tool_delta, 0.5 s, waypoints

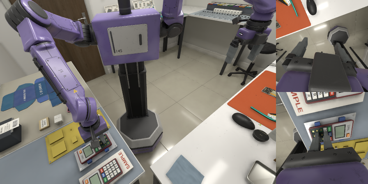R -202 518 265, -1 100 -3, -82 -2 -58, 16. L 426 302 512, 0 100 -1, -99 0 -11, 94. Base. Camera 559, -5 67 74, 100 7 0

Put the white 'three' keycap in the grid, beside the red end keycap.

R472498483502498544505 L505501500500499500500 B500500500
